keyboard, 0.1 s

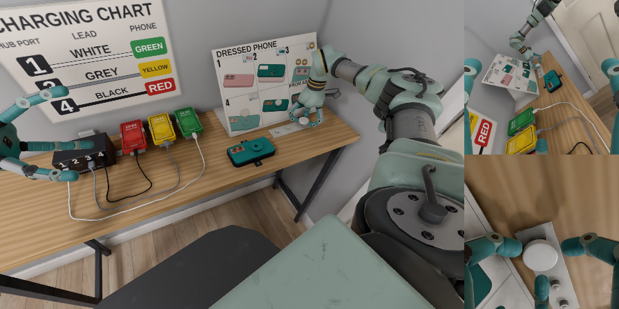R 284 522 631, 0 100 0, -44 0 -90, 48, tips 0 -32 133, 28 16 133, -28 16 133. L -292 264 270, 92 19 34, 32 13 -94, 142, tips 0 82 147, 71 -41 147, -71 -41 147. Camera 544, 0 76 66, 100 0 0

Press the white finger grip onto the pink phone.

R> x1 L> s1
